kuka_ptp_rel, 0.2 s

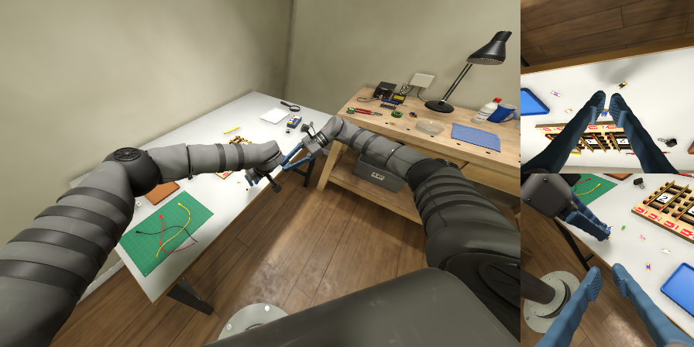R joints 61 51 -67 68 -80 90 -113, 591 -261 110, -1 80 -61, 100 1 -1, 16. L joints 85 -7 -106 73 -144 93 74, 583 -119 61, 42 11 -90, -26 97 0, 6. Camera 98 -21 627, 67 -18 -72, -26 -97 0

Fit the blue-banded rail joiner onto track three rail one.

R: PTP_REL {A1 -1.78, A2 -4.37, A3 1.90, A4 -6.32, A5 4.19, A6 1.84, A7 -5.46}
L: PTP_REL {A1 0.41, A2 5.47, A3 0.74, A4 4.66, A5 2.83, A6 -8.34, A7 -12.50}
L: GRIP(0.0)
